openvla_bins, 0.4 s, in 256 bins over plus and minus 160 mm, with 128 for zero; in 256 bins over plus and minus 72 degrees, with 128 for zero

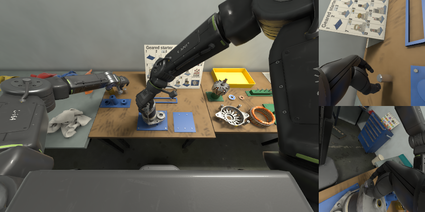R -60 19 491, 0 55 84, -88 40 -26, 11, tips 12 21 104, 13 54 104, 6 36 57, -8 34 52, -17 33 47. L -252 -137 765, -29 32 90, -62 66 -43, 21, tips 13 -16 104, 13 -63 106, 5 -37 63, -8 -34 56, -18 -33 50. Base. Head 0 56. Camera 627, 0 -56 -83

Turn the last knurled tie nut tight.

128 127 128 128 170 190 0 128 128 128 128 128 128 128 128 125 128 128 126 128 128 126 128 128 128 128 128 128 65 128 128 128 128 128 128 128 128 128 128 128 128 128 128 128 128 128 128 128 128
